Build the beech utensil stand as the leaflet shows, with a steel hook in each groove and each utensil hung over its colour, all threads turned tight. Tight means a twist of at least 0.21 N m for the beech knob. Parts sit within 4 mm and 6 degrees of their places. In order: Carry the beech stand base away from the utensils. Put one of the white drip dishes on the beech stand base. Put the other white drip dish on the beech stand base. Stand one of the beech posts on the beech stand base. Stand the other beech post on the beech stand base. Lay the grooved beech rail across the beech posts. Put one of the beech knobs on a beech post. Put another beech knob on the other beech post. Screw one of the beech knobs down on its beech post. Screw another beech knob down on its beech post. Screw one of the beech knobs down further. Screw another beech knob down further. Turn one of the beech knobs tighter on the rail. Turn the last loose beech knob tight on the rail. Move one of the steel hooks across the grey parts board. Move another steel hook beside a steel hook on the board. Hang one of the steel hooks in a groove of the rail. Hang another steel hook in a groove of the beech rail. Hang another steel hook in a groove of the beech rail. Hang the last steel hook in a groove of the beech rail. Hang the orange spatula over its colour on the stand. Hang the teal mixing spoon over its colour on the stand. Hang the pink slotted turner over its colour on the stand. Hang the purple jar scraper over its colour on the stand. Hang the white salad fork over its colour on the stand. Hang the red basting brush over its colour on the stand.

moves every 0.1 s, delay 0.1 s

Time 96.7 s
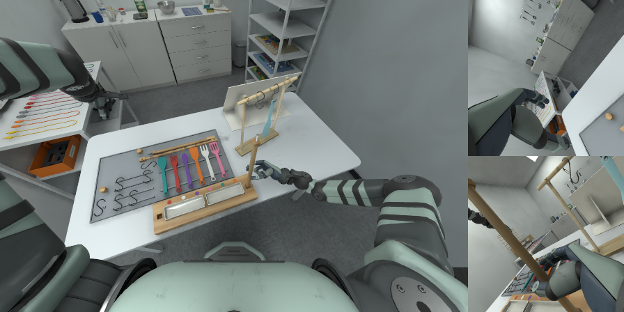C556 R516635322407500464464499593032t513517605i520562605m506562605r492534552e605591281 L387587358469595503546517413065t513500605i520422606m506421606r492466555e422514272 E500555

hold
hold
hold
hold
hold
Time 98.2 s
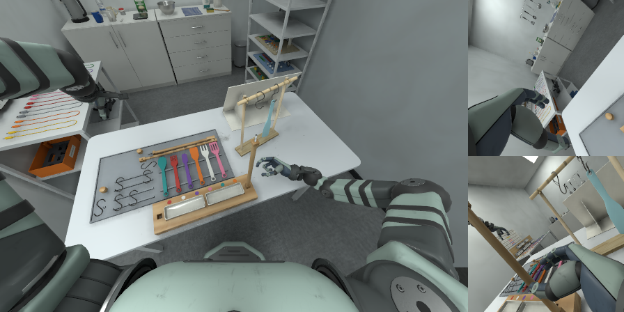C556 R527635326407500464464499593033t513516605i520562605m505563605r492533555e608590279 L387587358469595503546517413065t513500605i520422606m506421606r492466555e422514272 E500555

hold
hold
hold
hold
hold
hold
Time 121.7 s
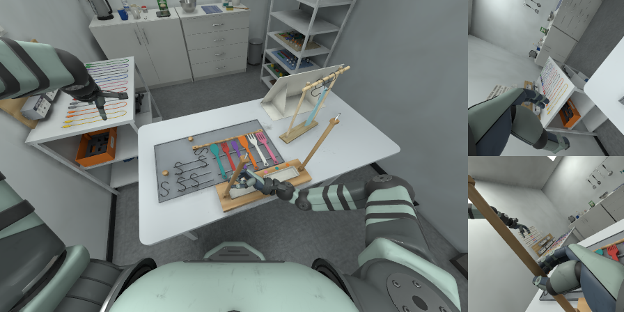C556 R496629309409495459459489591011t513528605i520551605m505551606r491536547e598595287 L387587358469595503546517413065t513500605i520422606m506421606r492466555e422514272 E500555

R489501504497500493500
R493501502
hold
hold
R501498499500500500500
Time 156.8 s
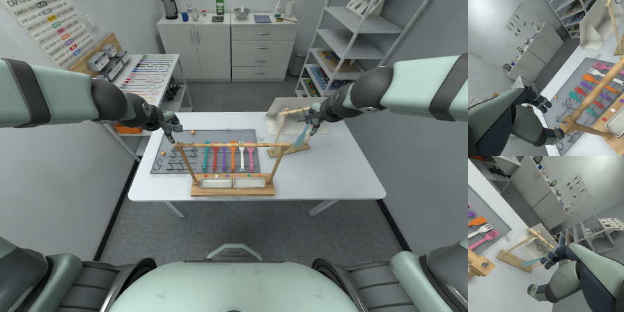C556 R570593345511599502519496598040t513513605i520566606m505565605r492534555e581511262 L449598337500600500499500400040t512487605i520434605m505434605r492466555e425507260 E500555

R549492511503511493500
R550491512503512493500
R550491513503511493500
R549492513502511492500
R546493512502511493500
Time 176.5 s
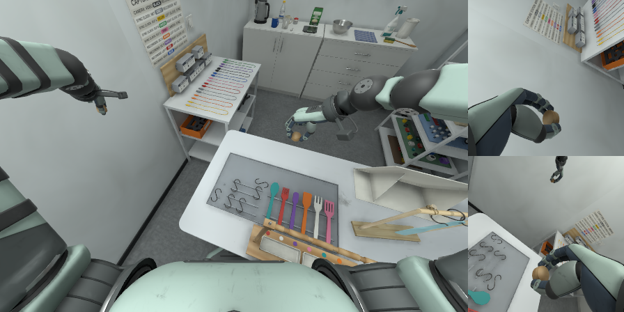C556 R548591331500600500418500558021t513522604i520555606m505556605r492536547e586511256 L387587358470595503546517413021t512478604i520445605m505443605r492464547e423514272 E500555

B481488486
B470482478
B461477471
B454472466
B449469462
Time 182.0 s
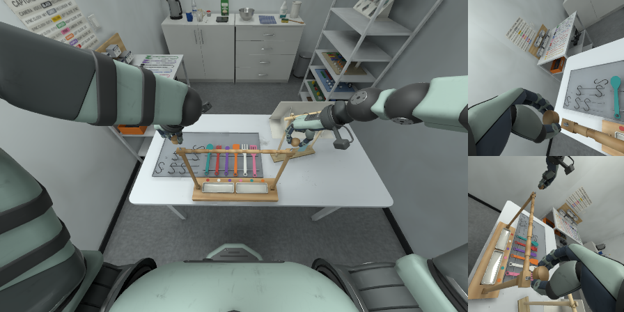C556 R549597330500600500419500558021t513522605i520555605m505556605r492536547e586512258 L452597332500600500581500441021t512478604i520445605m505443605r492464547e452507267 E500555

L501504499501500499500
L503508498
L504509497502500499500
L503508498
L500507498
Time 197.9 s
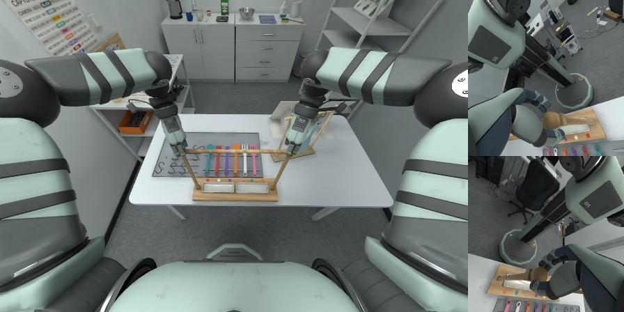C556 R549604330509598515451518415027t513519605i520558605m505559606r491536547e573531290 L452605330493598516457482588042t513488605i520433605m505433605r492466555e425531291 E500555

Ri500509500m500508500
Rr500499504
Rr500499504
Rr501499504
Rr501499504
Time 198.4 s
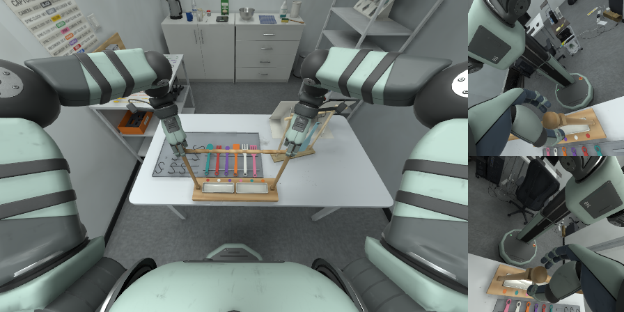C556 R549604330509598515451518415042t513512605i520567605m505567606r491535553e573531290 L452605330493598516457482588042t513488605i520433605m505433605r492466555e425531291 E500555

hold
hold
hold
R501500499500485500500 L501499500t500496500i500503500m500503500
R501500499500468500500 L501498502t500493500i500506500m500507500
R500499499500455500500 L500498501t500490500i500510500m500510500
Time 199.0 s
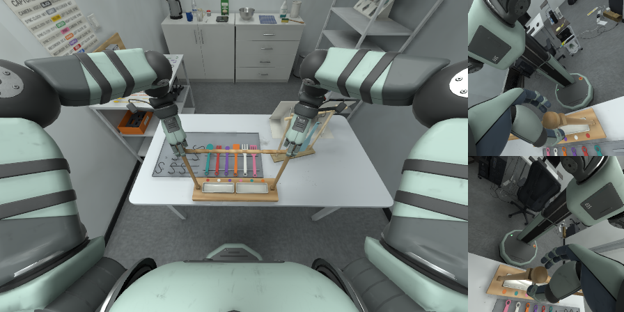C556 R549604330506598517465518408043t513511605i520567605m505567606r492534555e565528290 L452605330492598516457482588040t513487605i520434605m505434605r492466555e426531292 E500555

R500498498500450500500 Lt500488500i500511500m500511500
R501498498500446500500 Lt500495500i500506501m500505501
R502499499500445500500 Lt500496499i499500500m500501499r500500499
R503500500500445500500 Lt501492497i499501499m500502498r500500498
R502500500499446500500e475485480 L501500498500502500500t501489497i500502499m500504498
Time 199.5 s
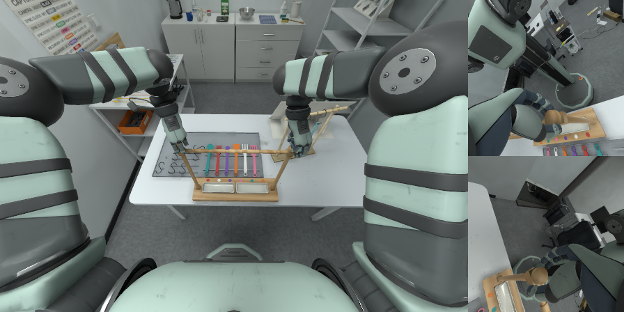C556 R550604330490598515554518418043t513511605i520567605m505567606r492534555e545519283 L452605331493598516457483588024t513479605i520442606m505442605r492466555e427531292 E500555

R501499500499447500500 L500500499500516500500i500504499r500500497
R500499500500446500500 L500499499500532500500i500506499m500506499
R501500500500446500500 L501498499501545501500r500500498
R502500500500446501500 L501498499501553501500t499491498m500506498r500500498
R501499500500446501500 L500498499500557500500r500500498
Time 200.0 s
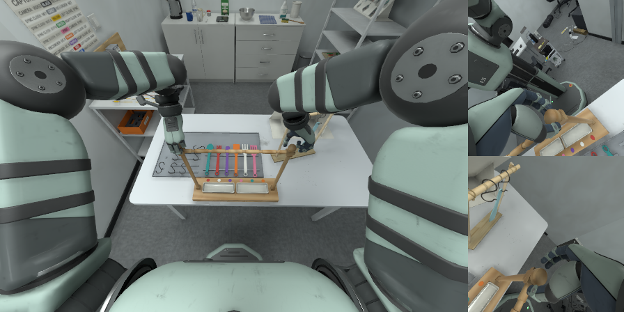C556 R549604331483599500599517501043t513511605i520567605m505567606r492534555e540511271 L452605331501598518505482598022t514477604i520443605m505443605r492466552e446524290 E500555

R499499499500445500500 L499499499500557500500
R498499499500446500500 L499499499501556500500t499490497r500500498
R497499499500446500500 L499499500501557500500e522483477
R497500499500445500500 L500499501500557500500
R498500499499446500500 L501498501500556500500r500499499
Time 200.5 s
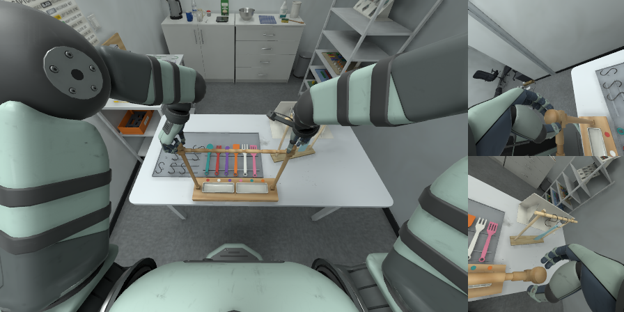C556 R549604331491599486553517583043t513511605i520567605m505567606r492534555e551505262 L452605331516598508588483545021t514478604i520443605m505444605r492466549e459516278 E500555

R499500499499445500500 L501498501500557500500
R499499499500446500500 L500499500500556500500
R498499498500445500500 L500499500501557500500
R497499498500445500500 L500499500501557500500r500499499
R498500498500445500500 L500499500500557500500
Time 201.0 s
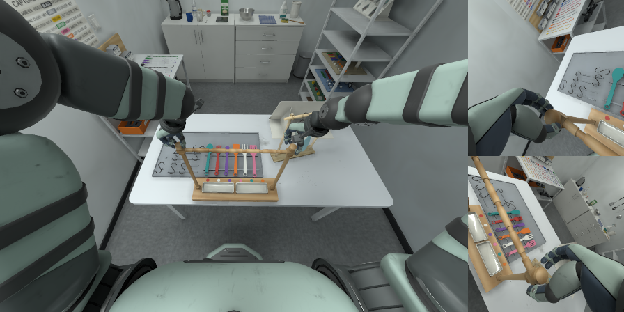C556 R548604331508598484458517589043t513511605i520567605m505567606r492534555e569508263 L452605332514599491582483446021t514478604i520443605m505444605r492465548e455507267 E500555

R499500498500446500500 L501499500500556500500
R499500497500445500500 L500500499500556500500
R499499497500445500500 L500500499500556500500
R499499497500445500500 L500500498500557500500
R499499498500446500500 L499500498500557500500
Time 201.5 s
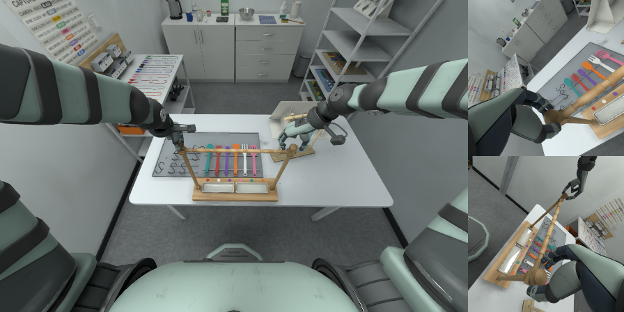C556 R549604330517598499402517512043t513511605i520567605m505567606r492534555e572514273 L453605332499598483496483402021t514478604i520443605m505444605r492464547e437506264 E500555

R500500498500446500500 L499500497500557500500
R501500498500445500500 L500499497500558500500
R502500497500445500500 L500499497500558500500
R502499498500446500500 L500499497500557500500
R502500498500447500500 L500499497500557500500t498490498m500504499r500499500
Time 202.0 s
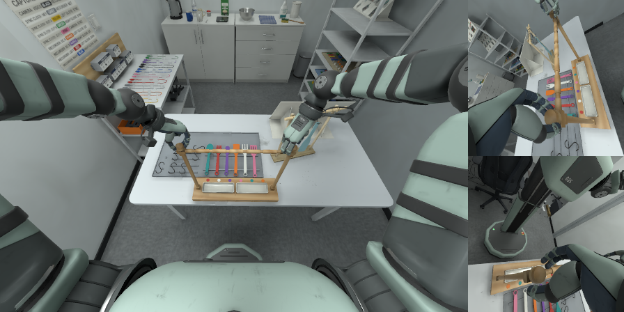C556 R549604330511598514438518424043t513511605i520567605m505567606r492534555e560519283 L453605331485598492413483454021t514478604i520443605m505444605r492464547e426512270 E500555

R502500498500447500500 L499499497501557500500
R502501498500452500500 L499499497501557500500
R501500499500461500500 L499499496500557501500
R501500499500478500500 L499499497500557501500
R502500498500492500500 L500499498500557501500
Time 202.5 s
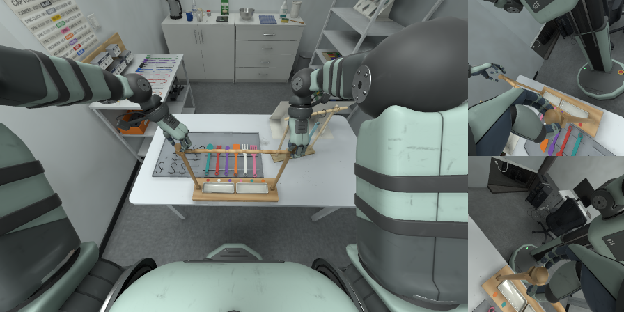C556 R550604330498598518515518403043t513511605i520567605m505567606r492534555e540522285 L452605331485598509416483552022t512477604i520443605m505443605r492463547e434518282 E500555

R502500498 L501499498500556501500
L501499498500556501500
L500498498500550500500
L499498499499541500500
L499498499500524500500
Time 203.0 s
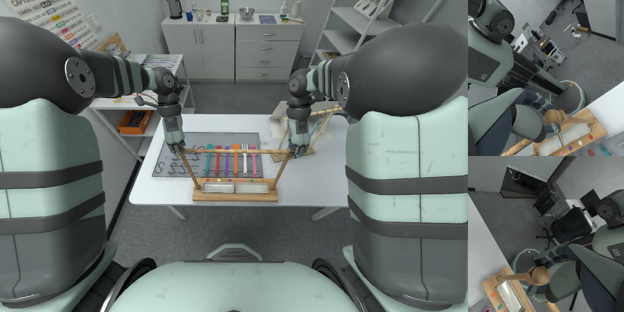C556 R549604330497598517518518403043t513511605i520567605m505567606r492534555e539522285 L452605331500598517496483598022t512477604i520443605m505443605r492463547e453522286 E500555

hold
L499499498500501500500
hold
hold
hold
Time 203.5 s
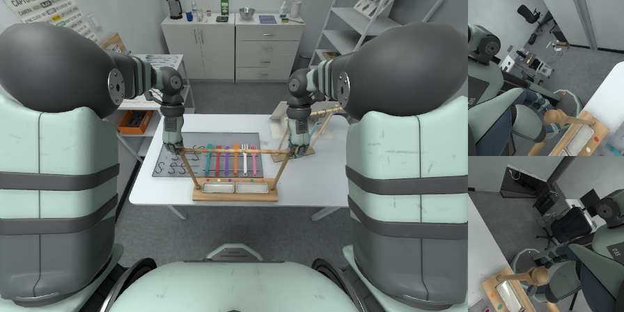C556 R549604330497598518517518403043t513511605i520567605m505567606r492534555e539522285 L452605331502599517510483598022t512477604i520443605m505443605r492463547e456522286 E500555

hold
R501500499 Lt501491498m500505498
R501500499
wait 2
Lt500493498i499504499m500504499
Lt500498500i500501500m500501500
Lt500501500i500499500m500499500
hold
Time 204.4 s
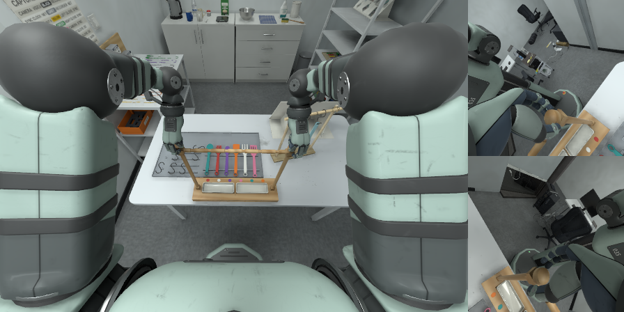C556 R550604330497598518517518403043t513511605i520567605m505567606r492534555e539522285 L452605331502599517510483598023t513479605i520443605m505443605r492463547e456522286 E500555

Li500499500m500499500
Lt500501500i500499500m500499500
Lt500503500i500497500m500497500
Lt500507500i500493500m500493500r500501502
Lt500509500i500492500m500492500r500501504
Lr500501504
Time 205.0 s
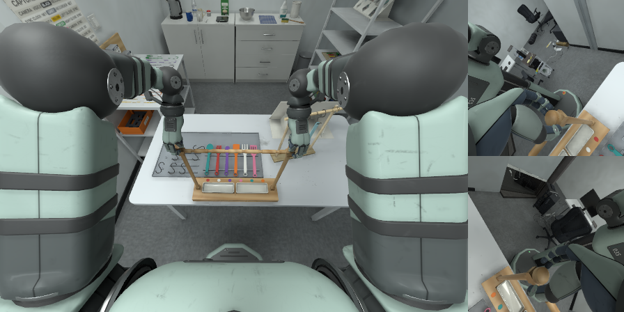C556 R550604330497598518517518403043t513511605i520567605m505567606r492534555e539522285 L452605331502599517510483598033t513483605i520437605m505438605r492464548e456522286 E500555

Lr500501505
Lr500501504
Lr500501504
hold
hold
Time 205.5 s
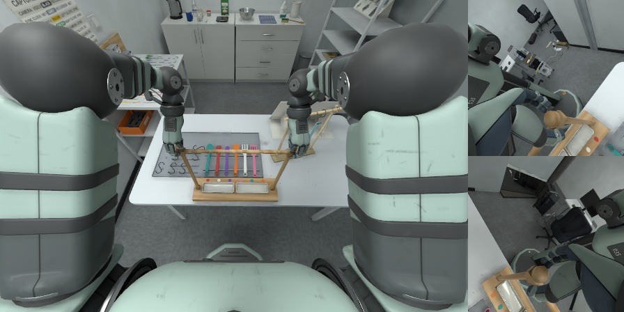C556 R550604330497598518517518403043t513511605i520567605m505567606r492534555e539522285 L452605331502599517510483598043t512489605i520433605m505433605r492466555e456522287 E500555

hold
hold
R501500498t500502499i500499500m500498499 L501500498501484500500
R501500498499500500500t500506499i500495500m500494499 L501500498501466500500
Rt500509500i500492500m500491500 L500500498500454500500
R499499499t500511500i500489500m500489500 L500499499500447499500
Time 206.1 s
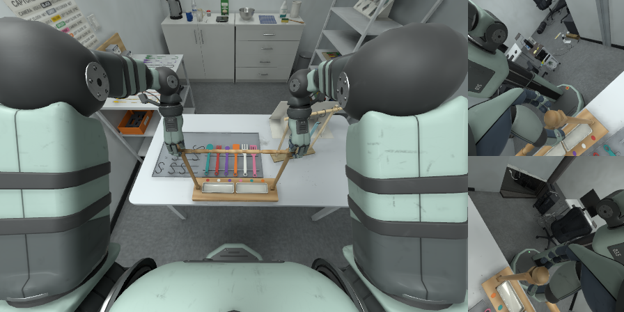C556 R550605330497599517517517403037t513515604i520565605m505563605r492534555e539522286 L452605331496598517479482596043t512489605i520433605m505433605r492466555e445521286 E500555

Rt500510500i500489500m500490500 L501499499500444499500
Rt500505500i500495500m500495500 L502499498500443500500
Rt500499500i499500500m500499500 L502499498500443500500e471490481
R502500498501502500500t500505499i500499500m500498499 L502499499501443500500
R501500498501515500500t500510498i499497499m500496498r500500498 L502499500500444500500
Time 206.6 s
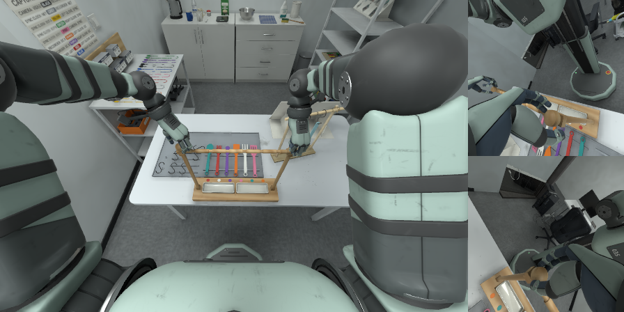C556 R550604330497599517517517403024t513519605i520556605m505557606r492534555e540522286 L452605331484598505406483531043t513489605i520433605m505433605r492466555e428515277 E500555

R500500498500531500500t501513497i500495499m500494498 L502499501500444500500
R500500499500544500500i499495498r500500497 L502499501500443500500
R500500499500551500500t502512497i499494499m500492498 L502499501500443500500
R500499498500554500500i499494498r500500498 L502499500500443500500
R499499498500554500500r500500498 L501499500501444500500
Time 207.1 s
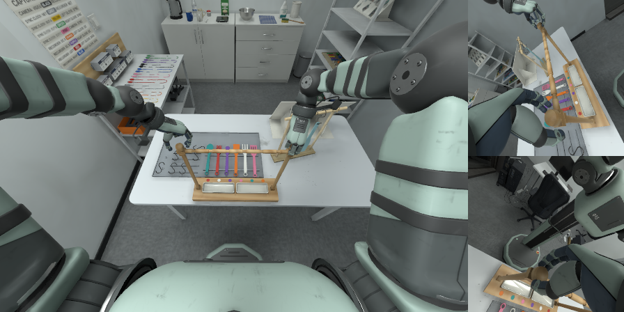C556 R550605330509599515451517414022t512521604i520555605m505556606r492534552e560520284 L453605331487598488426482435043t513489605i520433605m505433605r492466555e428509266 E500555

R499500499500554499500r500500498e533493483 L500499500501443500500
R499499500500555499500 L499499500500443500500
R499499500500554499500t503513497r500500498 L499499501500444500500
R499499500501555500500 L499499500500443500500
R500499500501554500500 L499499500500443500500
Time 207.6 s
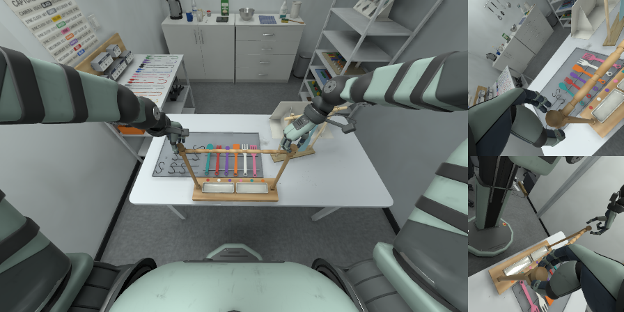C556 R549604330518598500402518495021t513521605i520555605m505556606r492534550e573514273 L452605332503598483518482403043t513489605i520433605m505433605r492466555e446505263 E500555

R500499500500554499500r499501498 L498500499500443500500
R499499501500554499500 L498500499501443500500
R499499501500554499500 L498500498501443500500
R499499501500554499500 L497499498501443499500
R500499500501555499500i499495499r500501499 L497500498500443499500
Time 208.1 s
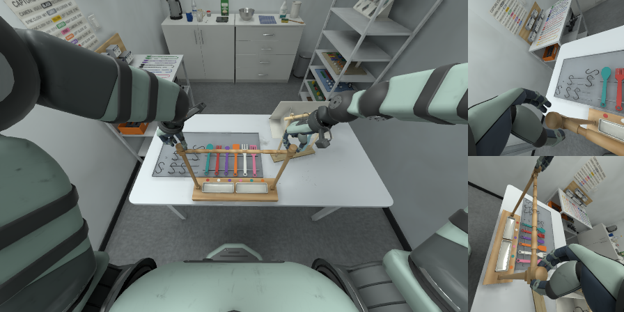C556 R549604331510598485443518580022t513521605i520555605m505555606r491535547e570508263 L452605332516599494593483468043t513489605i520433605m505433605r492466555e459510271 E500555

R499499500501554500500 L498500498500444500500
R500499500500554500500 L499500497500444500500
R501499500500555500500 L499500497500443500500
R501499499500555499500 L499500497500443500500
R501499499501554499500 L499500497500444500500
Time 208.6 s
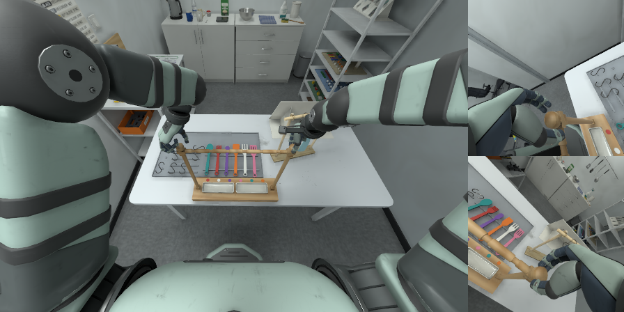C556 R549604331494598483536518591022t513521605i520555605m505555606r491536547e551505263 L452605332513598512575483564043t513489605i520433605m505433605r492466555e456519284 E500555

R501499498501555499500 L500500497500444500500
R501499498501555500500 L501501497500444500500
R501499498501556500500 L501502497500444499500
R501499498500554500500 L501502498500451500500
R500499497500554500500 L500501498499460500500
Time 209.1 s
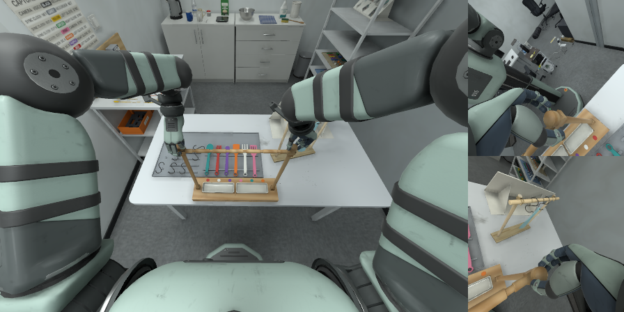C556 R550604331483598497597517518021t513521605i520555605m505556606r491536547e540511272 L452605331497598518483482597043t513489605i520433605m505433605r492466555e434528292 E500555

R500499497501554499500 L501500498499477500500
R501499497501554499500 L502499497500491500500
R502499497501554500500
R502499497500554500500
R501500497500555500500
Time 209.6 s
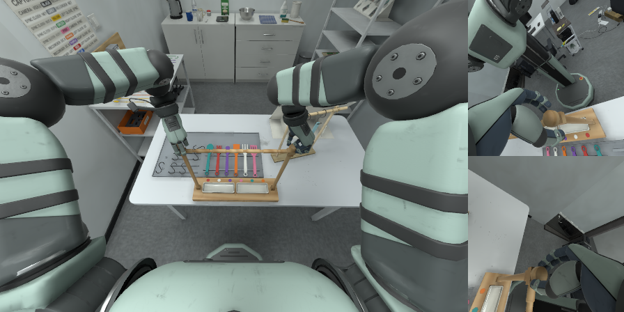C556 R550604330488598513567517428021t513521605i520555605m505556606r491536547e544520284 L452605331492599515456483588043t513489605i520433605m505433605r492466555e426531292 E500555

R499500497501555500500 L500500499
R499500497501554499500
R499500497500553499500
R499499498500547500500
R500499498501539500500
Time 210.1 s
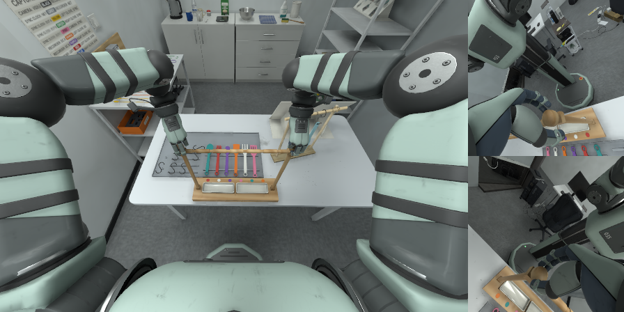C556 R550604330504599516477517404021t513521605i520555605m505556606r491536547e566528290 L452605331492599515456483588043t513489605i520433605m505433605r492466555e427531292 E500555

R500499498501523500500
R500499498500509500500
hold
R498499498
hold
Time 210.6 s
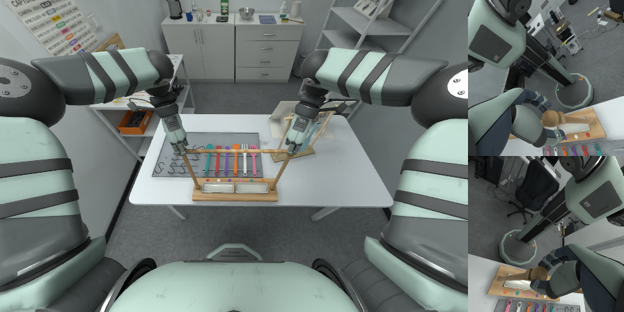C556 R550604330509599515451517415021t513521605i520555605m505556606r491536547e573531290 L452605331492598516456483588043t513489605i520433605m505433605r492466555e426531292 E500555

hold
L501500497
R500499498 L501500497
R499499498
L500500498
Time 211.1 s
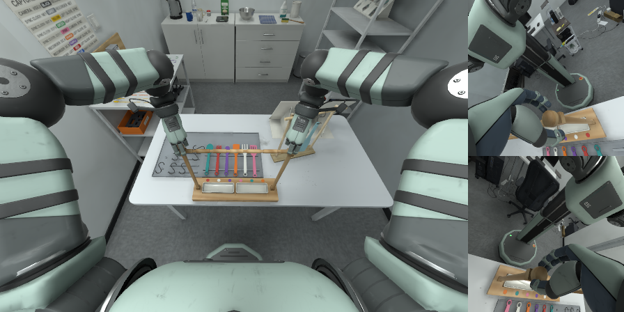C556 R550604330508599515451517414021t514521605i520555605m505556606r491536547e573531290 L452605331492598516456483588043t513489605i520433605m505433605r492466555e426531292 E500555

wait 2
Rt500506498i500497499m500496498
Rt499500500i500499500m500499500
Rt500499500i500501500m500501500
hold
Rt501500500i500502500m500501500
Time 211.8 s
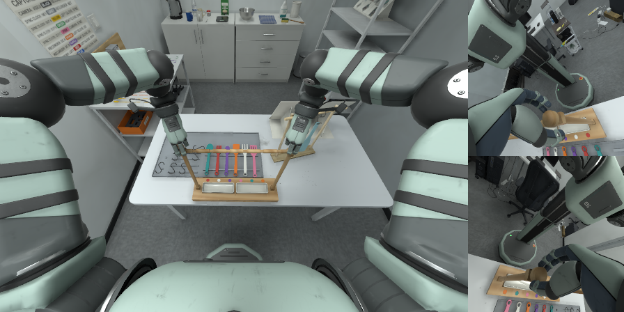C556 R550604330509599515451517414025t513519605i520557605m505557606r491536547e573531290 L452605331492598515456483588043t513489605i520433605m505433605r492466555e426531292 E500555

Rt500499500i500502500m500502500
Rt500495500i500505500m500506500
Rt500493500i500508500m500509499r500499504
Rt499492500i500509500m500509499r500498505
Rt499495500r500498506
Rt499498500m500502500r500499505
